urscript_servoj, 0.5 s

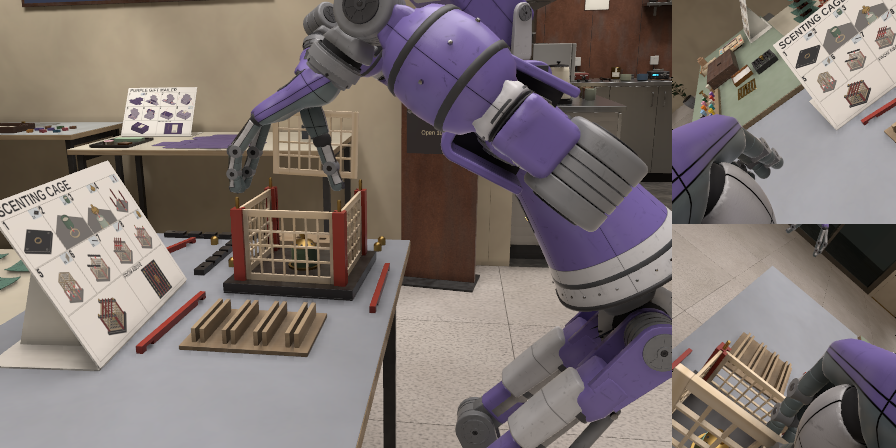R joints 122 61 -57 92 121 -96 -47, 471 -241 349, 7 3 -100, 3 100 3, 3, tips 15 36 125, 23 54 126, 6 53 126, -10 41 61. L joints -31 76 101 119 93 -90 15, 368 440 325, 0 0 -100, -100 0 0, 96, tips 15 12 123, 21 -106 124, 4 -106 125, -13 -107 122. Torso joints 362. Base. Camera 172 1232 481, 17 -95 -25, -99 -17 -2
servoj([2.1209, 1.0608, -0.9872, 1.6079, 2.1154, -1.6784, -0.8197]) # right
rq_move(248) # right
set_thumb([0.015, 0.036, 0.125]) # right
set_index([0.023, 0.054, 0.126]) # right
set_middle([0.006, 0.053, 0.126]) # right
set_ring([-0.010, 0.041, 0.061]) # right
servoj([-0.5489, 1.3349, 1.7541, 2.0700, 1.6147, -1.5681, 0.2667]) # left
rq_move(0) # left
set_thumb([0.015, 0.012, 0.123]) # left
set_index([0.021, -0.106, 0.124]) # left
set_middle([0.004, -0.106, 0.125]) # left
set_ring([-0.013, -0.107, 0.122]) # left
set_torso([0.362])
set_base([0.000, 0.000, 0.0000])

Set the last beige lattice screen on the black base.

servoj([2.0662, 1.0835, -0.9848, 1.6363, 2.1092, -1.6380, -0.8574]) # right
rq_move(255) # right
set_thumb([0.014, 0.042, 0.123]) # right
set_index([0.023, 0.052, 0.125]) # right
set_middle([0.006, 0.049, 0.124]) # right
